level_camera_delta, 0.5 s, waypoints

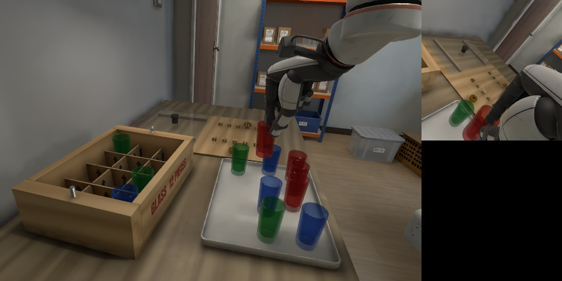R 153 201 522, -6 98 17, -22 -18 96, 0, tips 21 56 176, 24 75 178, 9 61 100, -14 57 90, -30 56 81. Base. Camera 376, 2 42 91, 100 -6 0

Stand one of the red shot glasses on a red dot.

R393480516502487500500t502514495i502486494m500500492r500501492l500502495 B500500500
